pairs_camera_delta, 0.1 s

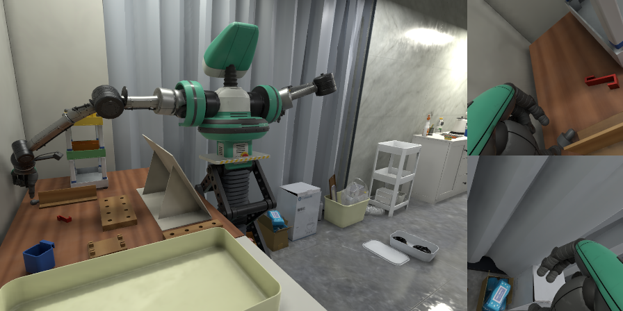R 292 -235 1699, -4 96 26, -11 -26 96, 36, tips 15 21 124, 24 73 126, 6 73 126, -10 40 66, -21 39 60. L -799 147 1008, -11 97 23, 62 25 -75, 17, tips 15 -25 124, 15 -70 125, 7 -44 75, -10 -40 66, -22 -39 59. Base. Camera 479, 4 -97 -25

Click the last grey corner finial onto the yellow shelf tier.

R: position x=+0 y=+0 z=+0 grip=-1 thumb thumb_x=+0 thumb_y=+0 thumb_z=+0 index index_x=+1 index_y=+0 index_z=+0 ring ring_x=+0 ring_y=+0 ring_z=+0 little little_x=+0 little_y=+0 little_z=+0 | L: position x=-1 y=+19 z=+4 rotation rx=-0.2 ry=-0.1 rz=+0.1 thumb thumb_x=+0 thumb_y=+0 thumb_z=+0 index index_x=+0 index_y=+0 index_z=+0 middle middle_x=+0 middle_y=+1 middle_z=+0 ring ring_x=-1 ring_y=+0 ring_z=+0 little little_x=+0 little_y=+0 little_z=-1
